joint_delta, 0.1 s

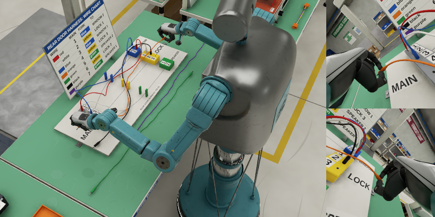R joints 12 21 -2 102 5 -54 18, 546 -344 76, 32 -9 -94, 93 -14 33, 0, tips 17 35 106, 19 55 108, 6 45 62. L joints 18 21 -3 92 11 -50 14, 584 341 76, 34 1 -94, -93 -13 -34, 0, tips 17 -36 106, 20 -55 108, 6 -45 63. Torso joints 391. Base. Camera -252 1070 1443, 32 -56 -77, -87 -49 -1

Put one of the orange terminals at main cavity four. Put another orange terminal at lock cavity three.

R483486528509559526526501t500506497i501493496m500500500 L477489528513564527521500t501494497i501507496m500500501 B500500500
